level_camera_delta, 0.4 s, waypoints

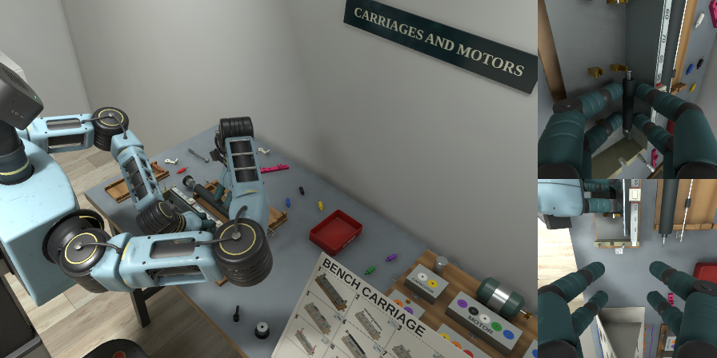R -56 798 803, 0 100 0, 71 0 70, 44, tips 18 -30 131, 19 30 131, -19 30 131, -19 -30 131. L -149 963 851, 45 77 46, 54 -64 54, 8, tips 19 13 130, 19 -11 131, -19 -12 131, -19 12 131. Base. Camera 1039, 2 66 75, 100 -3 0

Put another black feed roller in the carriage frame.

R500500500500500500501t500500500i500500500m500500500r500500500 L500504502500500500492t500497499i500506498m500507498r500493498 B501500500
